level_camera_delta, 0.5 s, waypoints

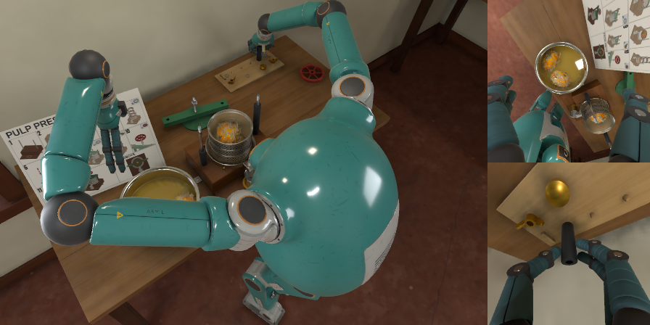R 90 1030 1301, -6 87 48, -99 0 -12, 23, tips 0 -20 146, 12 18 147, -12 21 147. L -298 727 554, -1 100 0, -11 0 99, 126, tips 0 88 137, 12 -87 139, -12 -87 139. Base. Camera 1104, 2 83 56, 100 -2 0

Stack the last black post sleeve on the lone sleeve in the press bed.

R500500500499501501480t500506500i500494500m500493499 L500500500499501500500t500499501i500501500m500501500 B500500500
